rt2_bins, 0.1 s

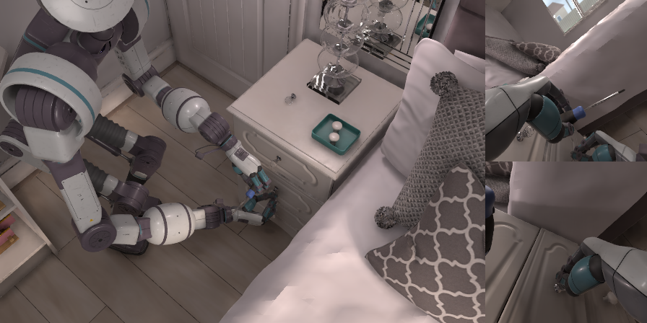R 628 71 356, 47 88 0, 85 -46 -26, 0, tips 40 57 147, 34 66 156, 9 63 154. L 584 6 529, 34 -9 -94, -84 42 -34, 25, tips 21 -33 153, 33 -77 154, 9 -80 154. Base. Camera 793 -895 2018, -15 55 -82, 97 23 -3

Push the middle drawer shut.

0 129 129 128 128 128 128 254 128 128 128 128 128 128 128 128 128 128 128 128 128 128 128 233 128 128 128 128 128 128 128 128 128 128 128 128
